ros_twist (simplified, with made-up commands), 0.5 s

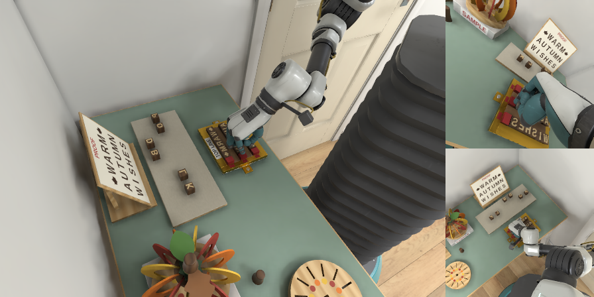R 262 -378 40, 2 -1 -100, 87 -50 2, 0, tips 21 44 80, 18 43 123, 6 44 74, -10 40 66, -22 39 60. Base. Camera 687 -211 597, -56 -29 -78, -55 83 8

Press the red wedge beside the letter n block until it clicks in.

twist: {linear: {x: 0.020, y: -0.011, z: 0.048}, angular: {x: 0.00, y: 0.00, z: 0.00}}
gripper: {position: 0.000}
thumb: {thumb_x: 0.000, thumb_y: 0.000, thumb_z: 0.000}
index: {index_x: -0.002, index_y: 0.005, index_z: 0.002}
middle: {middle_x: 0.000, middle_y: 0.000, middle_z: 0.000}
ring: {ring_x: 0.000, ring_y: 0.000, ring_z: 0.000}
little: {little_x: 0.000, little_y: 0.000, little_z: 0.000}
cmd_vel: {linear: {x: 0.000, y: 0.000}, angular: {z: 0.000}}
